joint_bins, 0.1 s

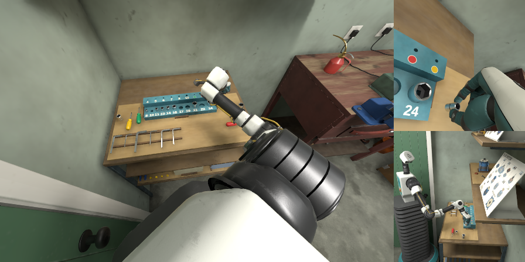R joints 6 44 95 9 -89 51, 401 -566 96, -19 -11 -98, 58 -81 -2, 3, tips 15 33 124, 16 58 126, 6 44 67, -10 40 59, -21 40 53. Torso joints 447. Base. Head -43 55. Camera 43 -55 658, 42 -38 -82, -68 -73 0

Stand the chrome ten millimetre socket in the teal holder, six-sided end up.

135 120 132 128 127 116 0 128 128 128 128 128 128 128 128 127 128 129 127 128 128 128 128 128 128 128 128 128
